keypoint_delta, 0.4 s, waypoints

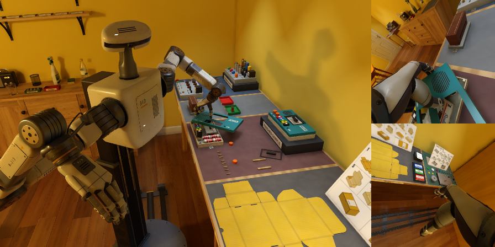R -218 469 474, 0 100 0, 90 0 -44, 96, tips 15 -12 123, 21 106 124, 4 106 125, -13 107 122, -28 104 102. L 81 794 1550, 0 100 0, 84 0 -54, 78, tips 15 -1 124, 24 -94 126, 6 -94 125, -10 -42 56, -22 -41 51. Base. Camera 891, -2 48 88, 100 5 0

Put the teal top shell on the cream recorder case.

R500500500 L497497516449500477549500525t502468498i499516501m500516499r500500500l501500500
